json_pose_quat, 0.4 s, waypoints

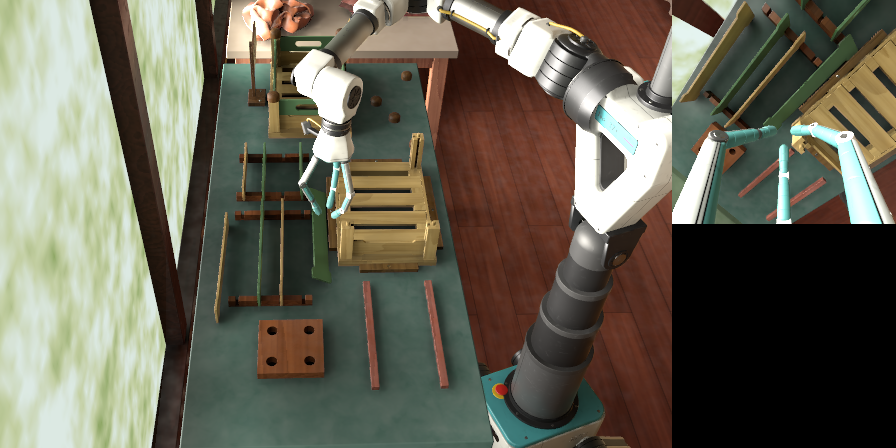R 499 -300 162, 10 8 -99, -99 10 -9, 25, tips 0 -19 200, 16 9 200, -17 10 200. Base. Camera 949 829 1328, -27 -65 -71, -93 36 2
{"arm": {"position": [0.499, -0.300, 0.162], "rotation": [0.065, -0.671, 0.739, -0.002], "gripper": 0.025, "thumb": [0.000, -0.019, 0.200], "index": [0.016, 0.009, 0.200], "middle": [-0.017, 0.010, 0.200]}, "base": [0.000, 0.000, 0.000]}

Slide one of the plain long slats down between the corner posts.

{"arm": {"position": [0.588, -0.334, 0.106], "rotation": [0.021, -0.590, 0.807, -0.029], "gripper": 0.026}}
